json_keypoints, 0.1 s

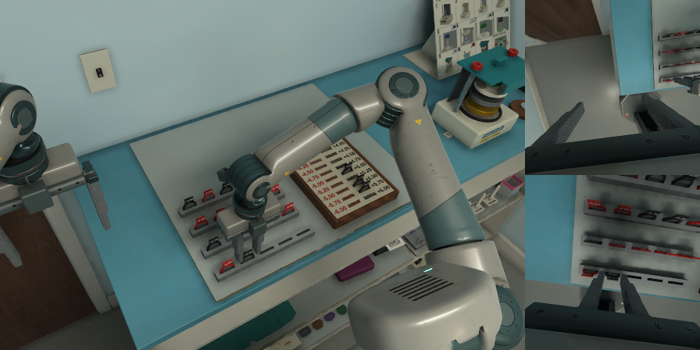R 470 -15 63, 0 0 -100, -1 -100 0, 36. L 501 320 327, 0 0 -100, 0 -100 0, 128. Base. Camera 21 271 917, 55 -38 -74, -52 -85 5
{"right": {"points": [469.9, -15.1, 182.6, 469.9, 12.5, 62.5, 469.4, -43.3, 62.6]}, "left": {"points": [501.6, 319.6, 447.4, 501.5, 245.5, 327.4, 501.3, 393.5, 327.3]}, "base": [0.0, 0.0, 0.000]}

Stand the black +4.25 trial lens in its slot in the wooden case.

{"right": {"points": [469.5, -15.4, 182.8, 469.3, -5.8, 62.7, 469.1, -25.8, 62.8]}, "left": {"points": [501.7, 319.4, 447.4, 501.6, 245.4, 327.5, 501.4, 393.4, 327.4]}, "base": [-0.1, 0.0, 0.000]}
